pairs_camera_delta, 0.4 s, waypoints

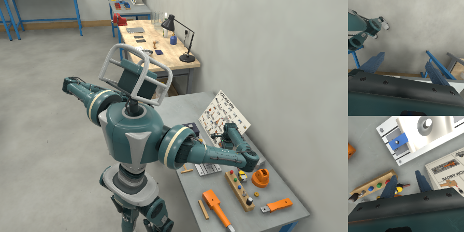R 304 231 1443, -4 78 62, -6 -62 78, 50. L -311 49 1567, -4 78 62, -17 -62 77, 110. Base. Camera 1956, 5 -78 -62

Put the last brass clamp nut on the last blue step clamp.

R: position x=+49 y=+47 z=-39 rotation rx=+1.2 ry=-23.5 rz=-18.9 | L: position x=+0 y=+0 z=+0
